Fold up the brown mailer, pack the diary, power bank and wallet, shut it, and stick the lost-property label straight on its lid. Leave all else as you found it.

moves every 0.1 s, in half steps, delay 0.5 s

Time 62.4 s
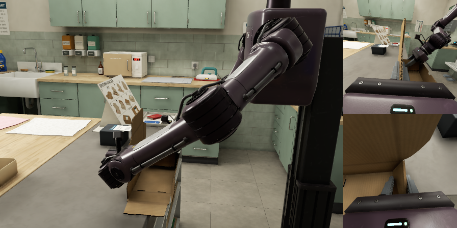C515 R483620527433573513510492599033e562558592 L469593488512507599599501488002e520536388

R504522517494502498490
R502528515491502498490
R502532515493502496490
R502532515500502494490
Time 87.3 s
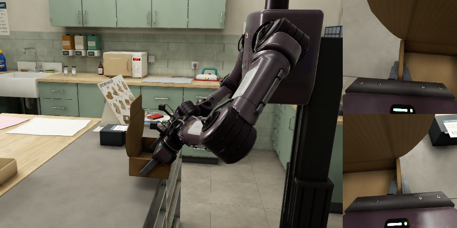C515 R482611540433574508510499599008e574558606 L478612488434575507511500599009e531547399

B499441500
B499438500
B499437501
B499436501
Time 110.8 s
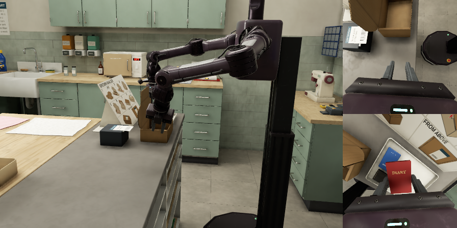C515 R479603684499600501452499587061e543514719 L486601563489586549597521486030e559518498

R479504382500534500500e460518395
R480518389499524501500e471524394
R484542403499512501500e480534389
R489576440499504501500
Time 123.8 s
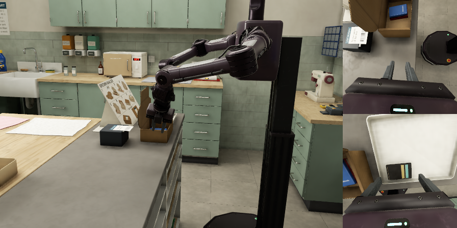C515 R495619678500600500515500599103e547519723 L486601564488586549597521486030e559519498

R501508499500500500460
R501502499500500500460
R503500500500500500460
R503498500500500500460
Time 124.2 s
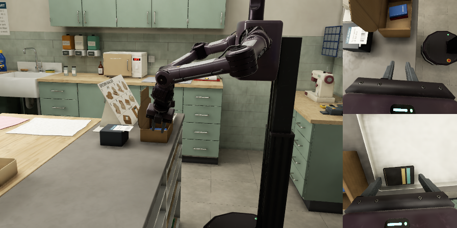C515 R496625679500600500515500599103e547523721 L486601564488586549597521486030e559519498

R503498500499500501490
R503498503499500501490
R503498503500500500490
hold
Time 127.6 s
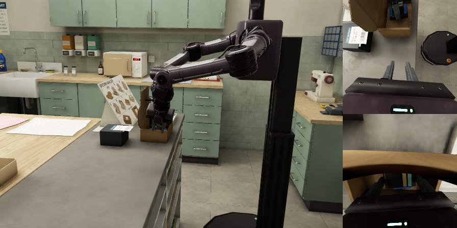C515 R485621629500600500501500600087e531521679 L486601564488586549597521486030e559519498

R504434501
R504440504500494500494e496464510
R508460512499458501500e497452516
R513480525499420504488e500454530
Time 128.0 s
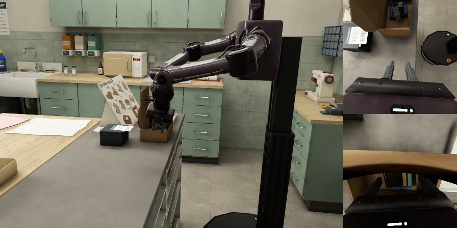C515 R485618629500600500502500600102e531520680 L486601564488586549597521486030e559519498

R515488532498404506500e502462537
R516490533499400507483e504462535 L503496503497504503500
R516488530501402508500 L505492510493530517500
R515488529501402508494 L507490517488556532500
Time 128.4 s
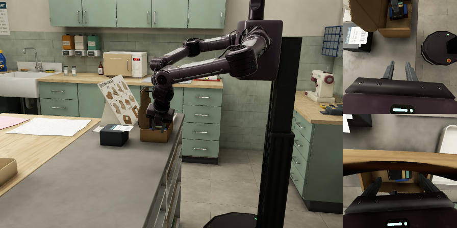C515 R485606630499600500495500600102e530511685 L486601564488586549597521486030e559518498

R515488529503402508500 L507488519485568538500
R516488530503402508494e510458522 L507486519482570538500
R516488530504402511500 L507484519484570536500
R516488530505402512494 L507486519482572535500
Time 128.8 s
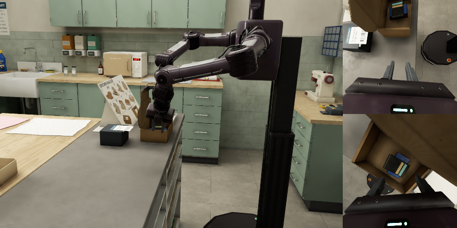C515 R488604636495600497429499570084e531502694 L486601564488587548595523482030e559518498

R516488530506402511500 L507486519482572535500
R515488529506402511494 L507486519484570534500
R515488529507402514500e516482530 L508486521482572532500e482494508
R516486527508402515494e519490538 L507486519482572532500
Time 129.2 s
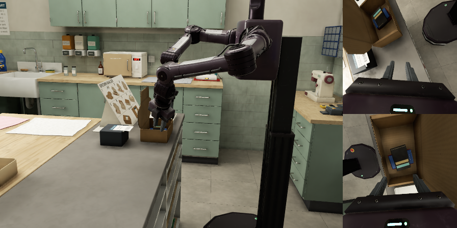C515 R491602642492599494400492502072e534493700 L487598568487589544564541435030e558518499

R516484527511402515500e519500538 L507486519482572529500
R516484527511402515494e521504540 L508486521482574529500
R514484526512402516500e524504542 L507486519482574529500
R514482526513404519494e523496534 L507486519480574528500
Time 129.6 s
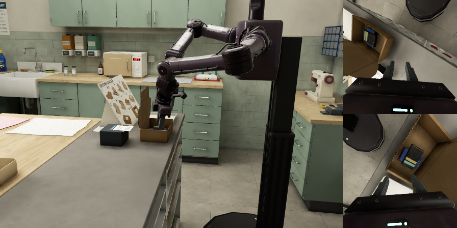C515 R494599648488599491428485432060e537486707 L488595572486591539508540409030e555517500

R516480525514404518500e527504539 L507486519480574525500
R516478525514402518494e531514546 L507486519480574525500
R518480524515404519500e531512541 L507486519482574524500
R517478523517404520494e529498531 L507486519480576522500
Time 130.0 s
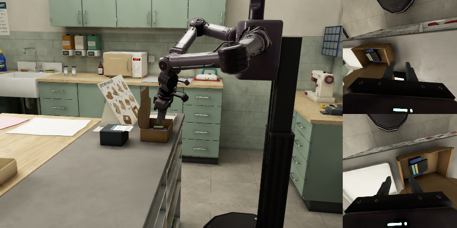C515 R497596654484598488496487401048e543486716 L489593576485593534449522417030e552516501

R514478523517404520500e529500528 L507486519480576522500
R514482520517412520500e527498524 L507488517483570519500
R509488514511446512500 L505492510488542511500
hold
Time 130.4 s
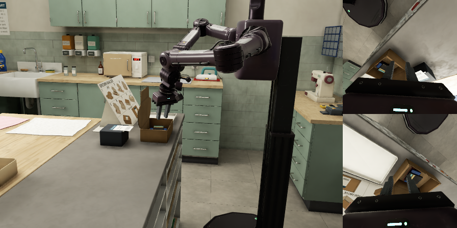C515 R500592660480597485566502425036e550487726 L490590580484595528409497458030e548516504

R503498500500498500500 L503500500500502500500
R501500499
L503498500
R497496500501500499500 L497494503499498499500
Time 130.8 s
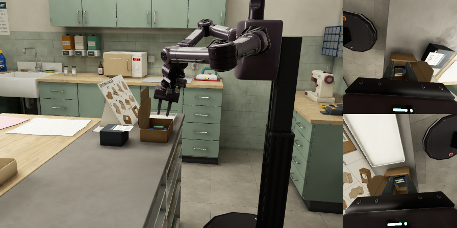C515 R503587664476596483596521483030e556486731 L491587584483596524403480511030e544515506

R470482500509500490500 L472480513488498492500e447490544
R438464498516502479500 L443466522479498484500e410460581
R422458495518502473500 L428458527475498480500e399432608
R423460493518502473500e460488443 L426456526475496480500e415416620
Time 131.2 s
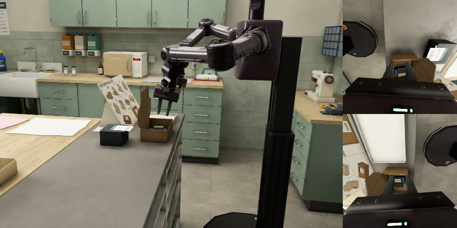C515 R502587664477596482597521486030e556485731 L491587584483596523403479514030e544515506

R423466491514502481500e441488392 L427464529481496486500e437418620
R426484493512502487500 L431480530487498494500e455438615
R439514491 L446518522494500498500e470470594
R460552494 L463552515e480498571
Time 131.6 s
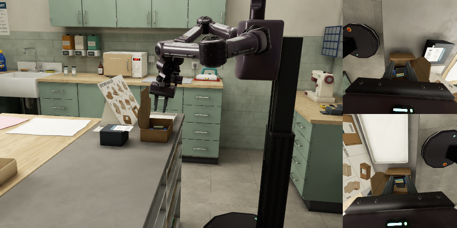C515 R493582664487599490598512487030e546481718 L483583587491599513402489515030e528507521

R480562498500500500500 L482560508e488510543
R495550503 L497550503e493512526
R503526503 L504528501
L507506501500500503500
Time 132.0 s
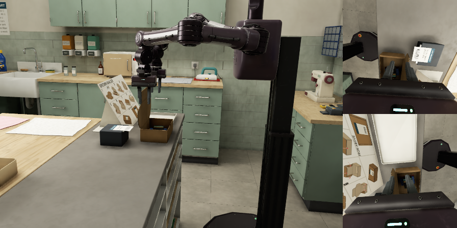C515 R475577662500600500599500486030e535481697 L466578593501600500401501513030e517493544

hold
R504498501500500500470 L504498501500500500470
hold
hold
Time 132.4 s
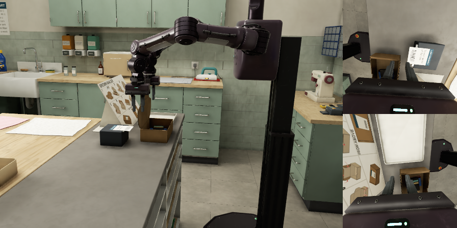C515 R471589661501600500599499486030e533489694 L462589594502600500401502514030e516494550

hold
hold
hold
hold
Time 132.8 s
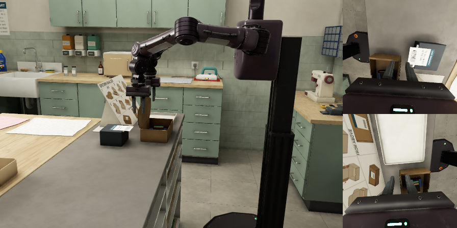C515 R471589661501600500599499486030e533489694 L462590595501600500401501513030e516495550

hold
R508498499500514503500 L508498499500484500500
R514498499500532503500 L514498499499466501500
R521498494500550503500 L521498500500452503500
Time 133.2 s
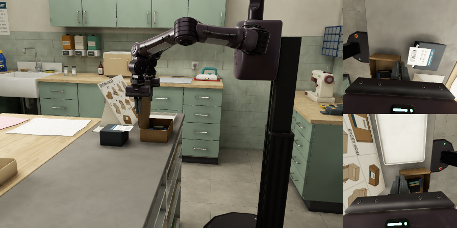C515 R471590661501600500599499486002e533489694 L462590595501600500401501513002e516495549

R526498491499564504500 L528498501500438503500
R529500488499570507500 L533500505502430507500e505500483
R530502484498574509500 L535502509503424508500e506498481
R530504481497578513500 L535502512506420511500
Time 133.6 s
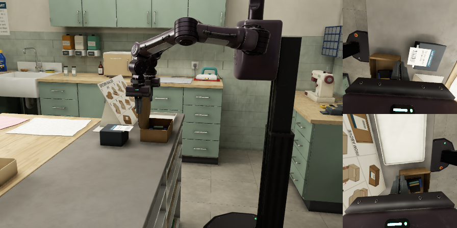C515 R472590661500600500597500475002e533489696 L463590595500600500400500501002e516495548

R528506477494580516500 L535506515509420514500
R528508474493582520500 L535508518512420516500
R528512474490580526500 L534512519515420522500
R527514476488572532500e504524514 L532514518520428526500
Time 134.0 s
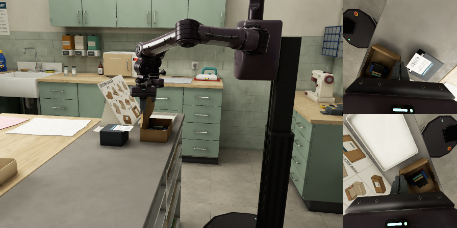C515 R477590659496600501576503435002e535492702 L468590595496600501409496458002e518496541

R524516479486562533500 L531518517522438530500
R523520483488548538500 L528522511520452531500
R522524487491534537500 L524526506519468533500
R522526493497518537500 L523528501515484535500
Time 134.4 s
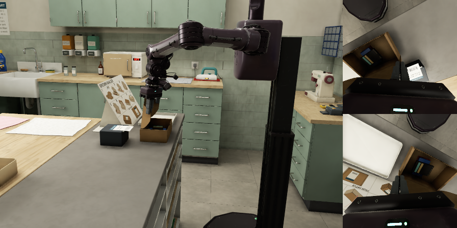C515 R484592653480598503516506401002e536497708 L476592600479598503458494409002e521501534

R520526499504506538500 L521528497508494536500
R518524500508498536500 L520528496504502535500
R516524503509496532500 L518528495501506533500
R513522503510494531500 L515526495498506530500
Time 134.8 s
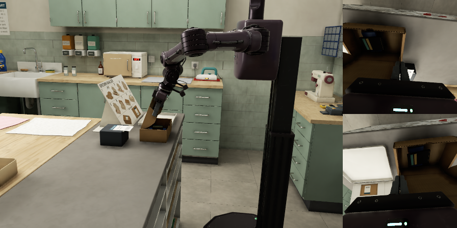C515 R488596649458590506481497402002e537503710 L482596603457590506492503400002e524507529

R510520504512494526500 L510524495497506527500
R507514504510496519500 L507518495498506520500
R504508504505498512500 L504512496497504513500
R503504503502500507500 L501506496498502506500
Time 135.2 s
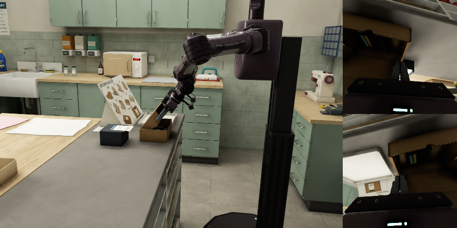C515 R492602648432573509480493402002e536509707 L486602602432573509493506400002e526512525

hold
hold
hold
R501498501500502500518
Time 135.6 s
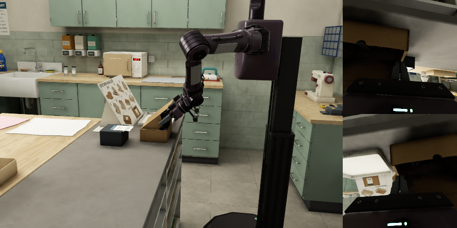C515 R494606648422562510485497401002e534513702 L487606601422561511490504401002e520506535

hold
hold
R500498503
hold
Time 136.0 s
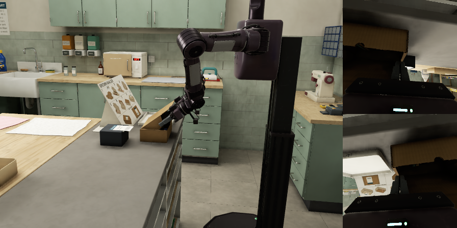C515 R494606648421560510485497401002e534513702 L487606601421560511489503401002e520506536

hold
hold
hold
R513490498
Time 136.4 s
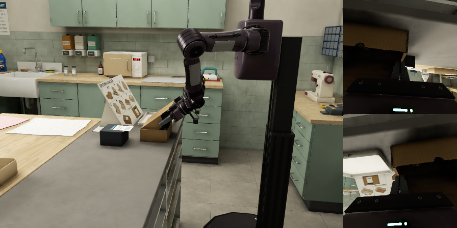C515 R494606649421560511485497401010e534513702 L487606601421560510489503401002e520506536

R534476495500500494500e510518519
R546468493498500487500e519532530
R549464493497500479500e523536531
R538472499498500475500e517518526
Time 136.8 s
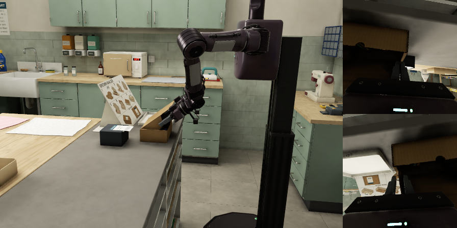C515 R493606649421560511484497401020e535514702 L487606601421560510489503401002e520506536

R522484506498500475500e507486519
R513494506486500477503e524476551
R509498505465500482500e570488605
R506496505450500487500e607502627 L501500501500500500500
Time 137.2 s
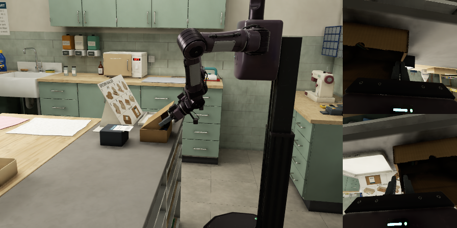C515 R502600647427568510484497401020e539520709 L487606601421560510489503401002e520506536

R503494508441500488500e619496616
R502490507430500483500
R503488505422500479500
R502486507419500477500
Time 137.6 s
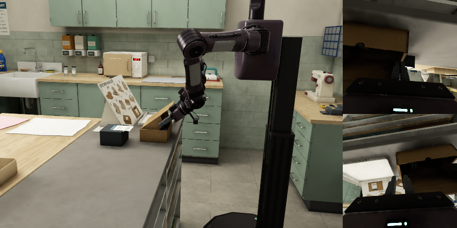C515 R505598648440580500483488402023e546518722 L487606601421560511489503401002e520506536

R502484510419500474504
R502480513420498472500
R499476510422494471506
R496474502423492469500
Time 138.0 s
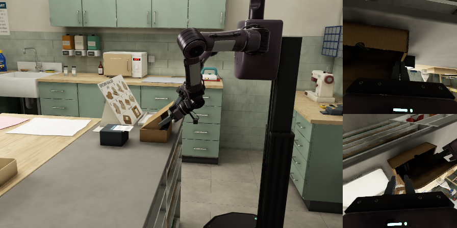C515 R506597650451578460477444420023e571517743 L487606601421560510489503401002e520506536

R494470495423490466500
R492468488424488465500
R492476479442490472500
R494490471471494488500
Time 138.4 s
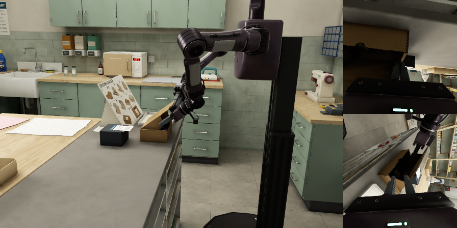C515 R506593652467549420462415464029e582519747 L487606601421560510489503401002e520506536

R495498463
R496500459e476510484
R497500468500500500471
R498500485
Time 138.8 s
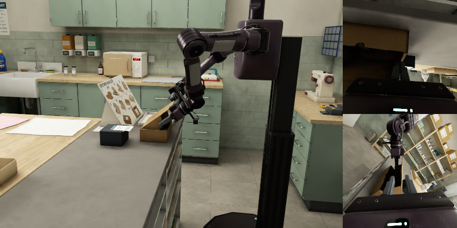C515 R503587649482505402441420506029e578531741 L487606601421560510489503401002e520506536

hold
R503498500
hold
hold
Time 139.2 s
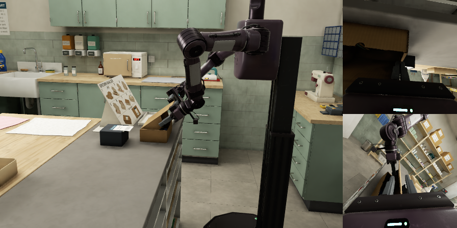C515 R502587643483504402441420507029e574534738 L487606601421560510489503401002e520506536

hold
hold
hold
hold
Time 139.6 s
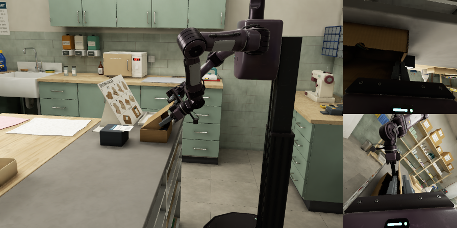C515 R502587642482504402441420507002e574534738 L487606601421560510489503401002e520506536

R501498499
hold
R500498497
hold
R501498496
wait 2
L501500499500502500518
hold
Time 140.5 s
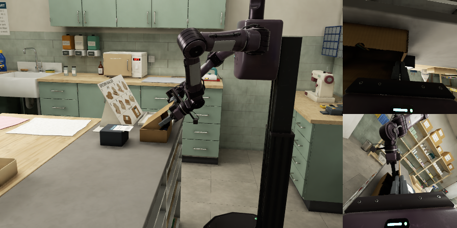C515 R502587642483504402441420507002e574534738 L487606601421560510489503401002e520506536

hold
hold
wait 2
L511492499501500499500
L530478497500500494500
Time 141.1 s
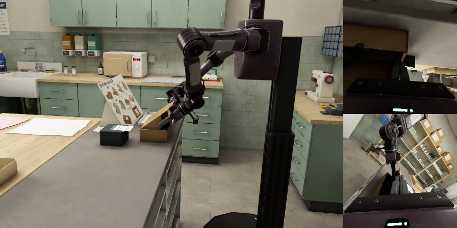C515 R502587642482504402441420507002e574534738 L487606601421560511489502401003e520505536

L543470493498500490500e536524433
L546470493499500483500e553546416
L539472492497500479500e558562426
L523480489497500476500e549562450
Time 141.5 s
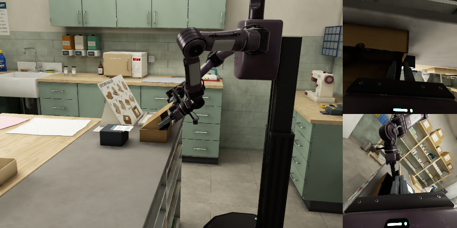C515 R502587642482504402441420508002e574534738 L488606601421561511488503401020e520505536

L510490482496500475500e532548475
L499496465495498472500e527522479
L492498445495498469500e527492470
R504502498501500511500 L490500433495500466500
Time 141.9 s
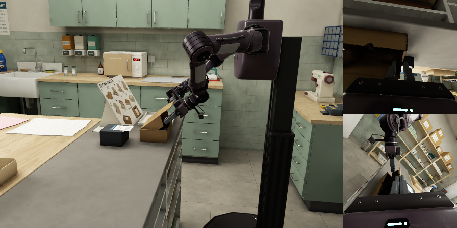C515 R502587642482504402441420507002e574534738 L496600601428568511488503401020e530514520

R507506498504500522500 L484500430496500465497
R507508498505500528500 L458496436505502467500
R506508500505500528500 L427492449517504472495
R504508498505500528500 L401498473522504472500
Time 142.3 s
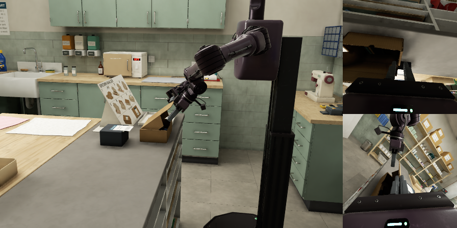C515 R502587642482504402441420507002e574534738 L498598595443582508490503401020e538519513

R504508498505500528500 L386506496522504472500
R503508500503500527500 L388500515521504473500e432500568
R503506503503500527500 L397492526520504475495e423482587
R504506501504500525500 L415486542519504479500e423476600
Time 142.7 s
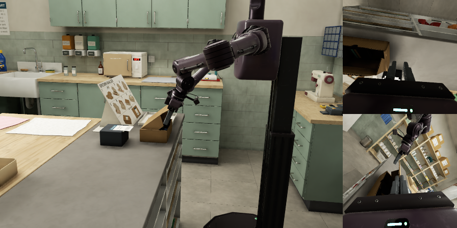C515 R503588642482503402457410505002e574534738 L488597579468594512489509401015e544513506

R504504501503500524500 L433488558517502481500e431480615
R504504501503502524500 L452492572517502481500e438486627
R504506501503502527500 L481498600519504479500e452504636
R504508501505500528500 L510506624520504478500
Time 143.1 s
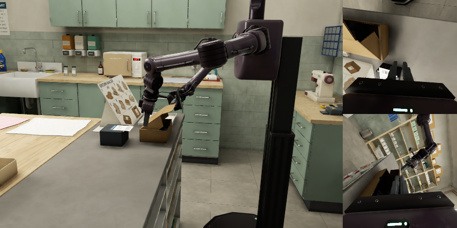C515 R503590641481502402473404503002e573535737 L466598580487595527489526404010e530512520

R503508500505500528500 L524514630517502478503
R501508499505500528500 L526520627512502484497
R501508499505500528500 L526534622507500493500
R500508500503500530500 L528556607503500500490
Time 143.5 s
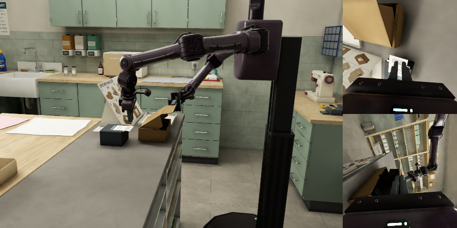C515 R504592641481500402491400501002e573536737 L451597594504591541492541409010e517510546

R501508499503500530500 L534576586
R500508497506500529500 L539582561e527554551
R500508497505500528500 L540552527500498500500e508526499
R497508497505500534500 L535516499e491502462
